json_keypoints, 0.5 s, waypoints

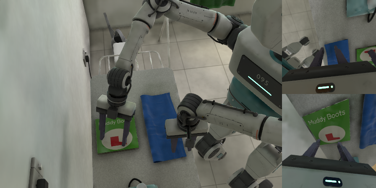R 622 -213 927, 34 23 -91, -61 79 -3, 76. L 447 -31 946, 3 -1 -100, 87 -49 3, 45. Camera 804 280 1914, -32 -49 -81, -82 58 -3
{"right": {"points": [580.4, -240.6, 1036.4, 650.6, -251.1, 928.4, 592.6, -175.0, 925.8]}, "left": {"points": [443.6, -30.5, 1066.2, 475.8, -47.4, 947.3, 418.8, -15.2, 945.3]}}

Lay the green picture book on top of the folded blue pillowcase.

{"right": {"points": [568.7, -270.9, 1067.2, 638.0, -244.5, 967.5, 578.2, -224.5, 952.3]}, "left": {"points": [478.5, -61.8, 1074.0, 521.1, -105.9, 965.8, 487.8, -51.7, 950.4]}}
